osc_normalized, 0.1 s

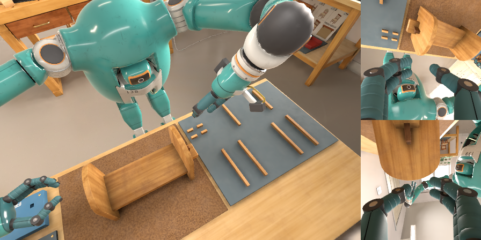R 466 -347 975, -10 98 -18, -99 -10 3, 30, tips 0 -24 145, 12 23 147, -12 23 147. L 500 80 1084, -30 -38 -87, 32 -90 28, 30, tips 0 24 145, 12 -23 146, -12 -23 146. Base. Camera 742 -77 1445, -54 21 -81, 45 89 -8

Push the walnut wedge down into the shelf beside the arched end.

[-0.017, -0.037, 0.075, 0.000, 0.000, 0.000, 0.52, 0.000, 0.000, 0.000, 0.000, 0.000, 0.000, 0.000, 0.000, 0.000, 0.000, 0.000, 0.000, 0.000, 0.000, 0.000, 0.53, 0.000, 0.000, 0.000, 0.000, 0.000, 0.000, 0.000, 0.000, 0.000, 0.000, 0.000, 0.000]
